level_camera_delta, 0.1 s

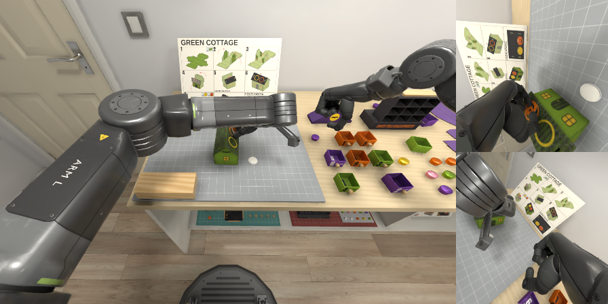R 267 321 384, -12 99 -7, -49 0 87, 0, tips 17 24 106, 20 35 72, 6 43 75, -10 40 67, -21 39 60. L 19 408 437, -71 71 4, -24 -18 -96, 5, tips 17 -31 106, 18 -59 106, 6 -44 73, -10 -40 65, -22 -39 59. Base. Head 0 45. Camera 493, 0 76 65, 100 0 0

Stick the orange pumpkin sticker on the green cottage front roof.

R500500500500500500501t500500500i500500500m500500500r500500500l500499500 L500502500500500500495t500496498i500502499m500500496r500500497l500499498 B500500500 E500500
